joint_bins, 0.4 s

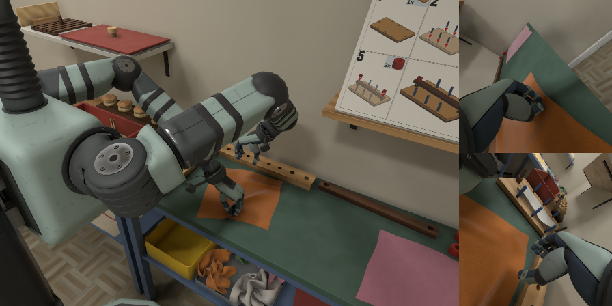R joints 109 20 19 69 -17 -47 -89, 566 -155 84, 1 0 -100, 0 100 0, 45, tips 13 10 104, 18 68 105, 3 68 105, -11 69 102. L joints 96 -16 49 81 15 5 -63, 399 -206 12, -1 -1 -100, -27 96 0, 0, tips 15 -37 102, 18 -50 105, 3 -41 105, -11 -41 102. Torso joints 721. Base. Camera -155 -554 694, 68 44 -58, 55 -83 2

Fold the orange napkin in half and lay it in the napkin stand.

128 128 128 128 128 128 128 142 128 128 128 128 128 128 128 128 128 128 128 128 130 129 129 131 128 129 128 0 128 127 127 127 129 128 128 129 128 128 129 128 128 128 128 128
